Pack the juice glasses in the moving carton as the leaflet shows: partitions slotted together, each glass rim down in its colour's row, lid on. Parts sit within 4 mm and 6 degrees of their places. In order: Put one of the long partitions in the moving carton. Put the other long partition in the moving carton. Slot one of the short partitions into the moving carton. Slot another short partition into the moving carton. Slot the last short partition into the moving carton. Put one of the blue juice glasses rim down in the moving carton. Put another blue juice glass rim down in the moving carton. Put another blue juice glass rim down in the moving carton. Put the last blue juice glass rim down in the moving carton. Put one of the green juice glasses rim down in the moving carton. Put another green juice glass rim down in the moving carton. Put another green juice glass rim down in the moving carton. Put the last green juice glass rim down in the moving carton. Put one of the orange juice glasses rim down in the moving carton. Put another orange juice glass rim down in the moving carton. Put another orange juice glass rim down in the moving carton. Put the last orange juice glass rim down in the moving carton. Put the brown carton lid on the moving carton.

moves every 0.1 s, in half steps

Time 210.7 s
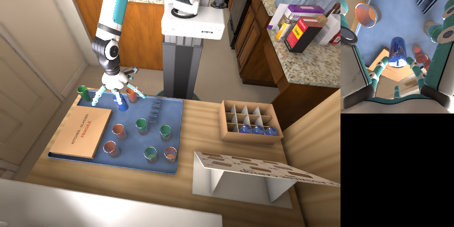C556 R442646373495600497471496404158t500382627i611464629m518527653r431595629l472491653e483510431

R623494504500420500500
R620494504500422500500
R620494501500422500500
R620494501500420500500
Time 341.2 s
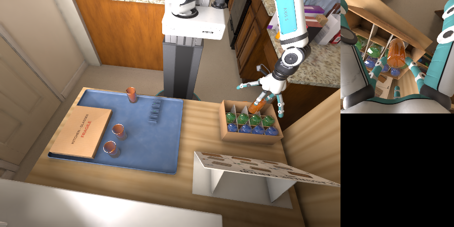C556 R612650373500600500586500449158t500382627i611464629m516525653r431595629l469489653e563517430

hold
hold
R498498503500498500500
R499500504
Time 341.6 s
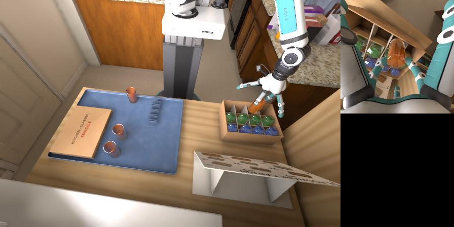C556 R612651373500600500587500450158t500382627i611464629m516525653r431595629l469489653e563517430

R499508504
R499512502
R499508502
hold
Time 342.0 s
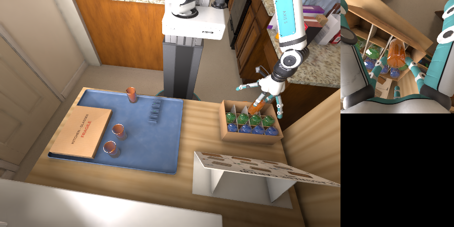C556 R612653373500600500587500450158t500382627i611464629m516525653r431595629l469489653e564519429

hold
hold
hold
R496516502
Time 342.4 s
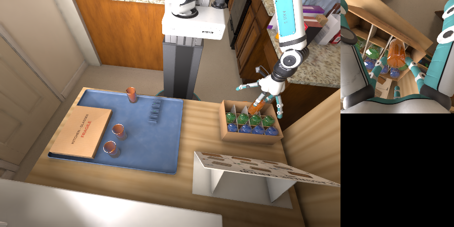C556 R612653374500600500587500450158t500382627i611464629m516525653r431595629l469489653e564519429

R496534502
R498544503
R499542502498500499500
R499540502
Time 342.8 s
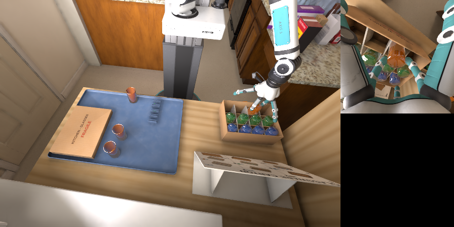C556 R612663374500600500587500450158t500382627i611464629m516525653r431595629l469489653e566524426

R498534503
R499522502
R499514502
R499506502
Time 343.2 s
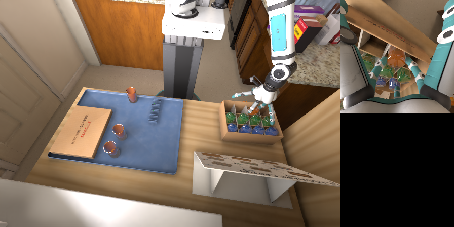C556 R612668374500600500587500450158t500382627i611464629m516525653r431595629l469489653e568528424

hold
R497498505
R496500507
R497500508
